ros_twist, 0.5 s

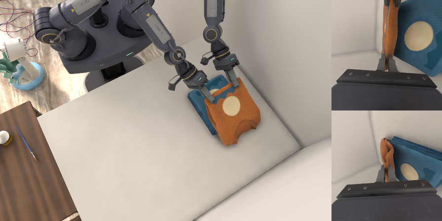R 571 247 946, 78 33 -53, -54 -5 -84, 8. L 558 374 945, 84 8 -54, -54 -6 -84, 8. Base. Camera 853 -122 1880, -32 18 -93, 46 89 2

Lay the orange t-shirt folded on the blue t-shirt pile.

right_twist: {linear: {x: -0.050, y: -0.012, z: -0.033}, angular: {x: 0.01, y: 0.03, z: 0.00}}
right_gripper: {position: 0.006}
left_twist: {linear: {x: -0.051, y: -0.011, z: -0.032}, angular: {x: 0.01, y: 0.03, z: 0.00}}
left_gripper: {position: 0.005}
cmd_vel: {linear: {x: 0.001, y: -0.001}, angular: {z: -0.004}}
